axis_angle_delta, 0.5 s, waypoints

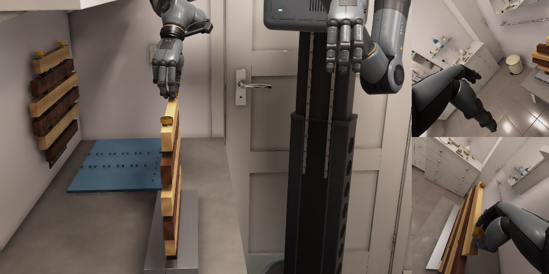R 507 -205 353, 0 -1 -100, 95 30 0, 25, tips 17 26 124, 25 68 125, 6 67 125, -13 40 65. L 508 215 465, 0 0 -100, -94 -33 0, 96, tips 17 13 122, 29 -106 123, 6 -107 125, -18 -107 121. Camera 1424 490 627, -79 -51 -33, -54 84 -2

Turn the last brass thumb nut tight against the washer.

right position: 0.1 0.1 0.1; rotation: 0.03 -0.01 1.00 13.4; gripper: 0.6; thumb: 0.1 0.7 -0.1; index: 0.0 -0.5 0.0; middle: 0.0 -0.5 -0.1; ring: 0.0 0.0 0.2
left position: 0.1 0.1 0.0; rotation: -0.19 0.40 0.90 0.1
